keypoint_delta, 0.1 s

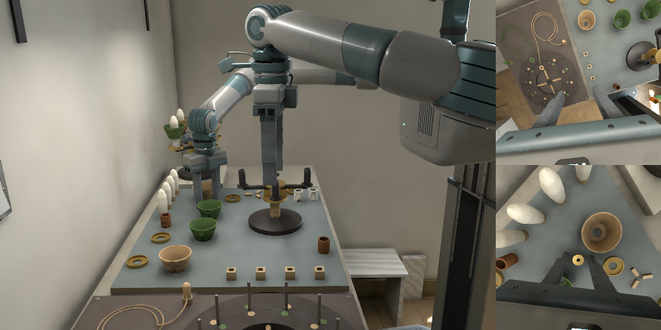R -140 533 1245, 0 100 0, 77 0 64, 51. L 39 270 774, 0 100 0, 20 0 98, 70. Base. Camera 564, -1 31 95, 100 3 0

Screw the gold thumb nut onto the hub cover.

R500500500531500526469500475 L500500500 B500500500
